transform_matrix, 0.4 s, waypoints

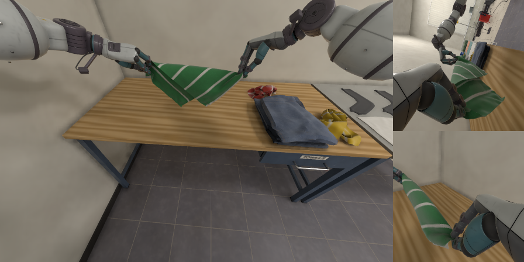R 846 -148 1104, -15 40 -90, 85 52 9, 0, tips 21 47 153, 32 63 155, 5 59 153. L 841 288 1099, 62 -34 -70, 17 94 -30, 0, tips 21 -48 154, 31 -61 154, 5 -58 153. Base. Head 5 45. Camera 240 6 1325, 70 6 -71, 9 -100 0
right matrix: -0.505 0.850 -0.153 0.846 0.753 0.520 0.402 -0.148 0.421 0.088 -0.903 1.104; gripper: 0.000; thumb: 0.021 0.047 0.153; index: 0.032 0.063 0.155; middle: 0.005 0.059 0.153
left matrix: -0.762 0.170 0.625 0.841 -0.066 0.940 -0.336 0.288 -0.644 -0.297 -0.705 1.099; gripper: 0.000; thumb: 0.021 -0.048 0.154; index: 0.031 -0.061 0.154; middle: 0.005 -0.058 0.153
base: 0.000 0.000 0.000
head: 0.087 0.786

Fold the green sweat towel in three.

right matrix: -0.505 0.850 -0.149 0.843 0.755 0.519 0.400 -0.147 0.417 0.090 -0.904 1.107; gripper: 0.001; thumb: 0.025 0.078 0.140; index: 0.029 0.044 0.145; middle: 0.007 0.051 0.149
left matrix: -0.760 0.169 0.627 0.838 -0.068 0.939 -0.336 0.290 -0.646 -0.299 -0.703 1.101; thumb: 0.025 -0.079 0.141; index: 0.028 -0.041 0.145; middle: 0.007 -0.050 0.149
base: -0.001 0.000 0.001
